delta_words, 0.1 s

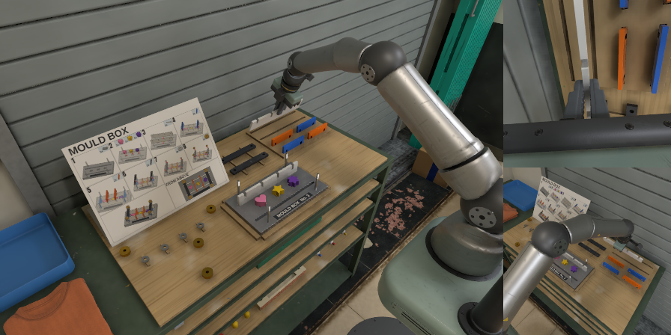R 99 658 1116, -24 93 28, 61 37 -70, 7. Camera 807, 0 64 77, 100 0 0

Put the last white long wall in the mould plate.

R right 3 up 14 near 62 tipnear 3 tipright 3 close 7
